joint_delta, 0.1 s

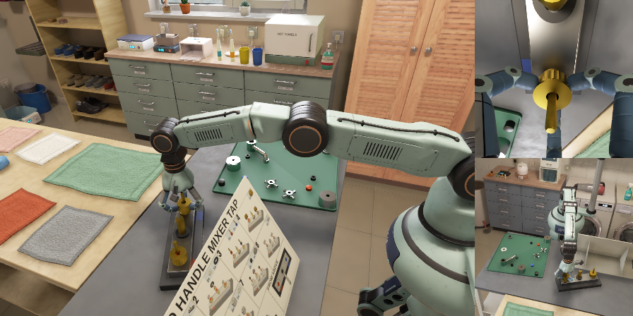R joints -9 69 30 0 77 14, 689 118 70, -2 1 -100, 100 -9 -2, 37, tips 0 -28 132, 23 12 131, -22 14 131. Torso joints 312. Base. Camera 263 685 738, 32 -75 -59, -93 -36 -5

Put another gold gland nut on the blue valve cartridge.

R504498508509494771485t500512494i483491490m517490489
